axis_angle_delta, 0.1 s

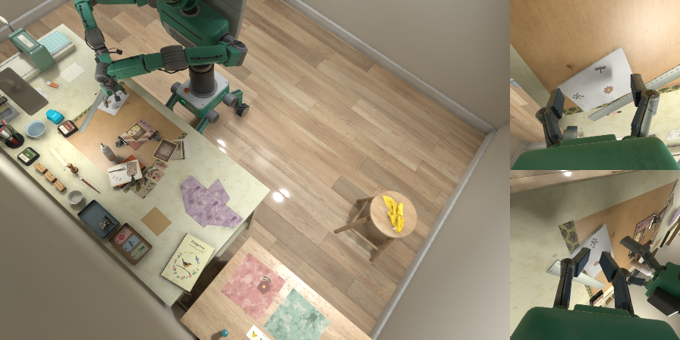R 494 -139 813, 24 60 -76, 30 70 65, 19. L 571 -51 802, 1 -7 -100, 100 -6 2, 99. Base. Camera 956 1031 2294, -35 -18 -92, -63 77 9

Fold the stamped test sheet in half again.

right position: -2.6 2.5 -0.2; rotation: -0.20 0.09 -0.98 9.2
left position: 0.4 -0.1 0.3; rotation: 0.06 0.00 -1.00 8.5; gripper: 9.4
base: 0.0 0.0 0.0
